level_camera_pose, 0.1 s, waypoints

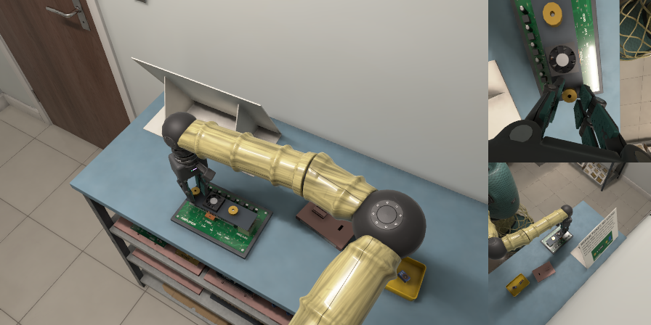R -158 908 613, 1 100 0, -84 0 -54, 29. Base. Camera 997, -2 79 61, 100 3 0
R460727403501600500416500446029 B500500500

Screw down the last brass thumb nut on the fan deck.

R460727403500600500415500448029
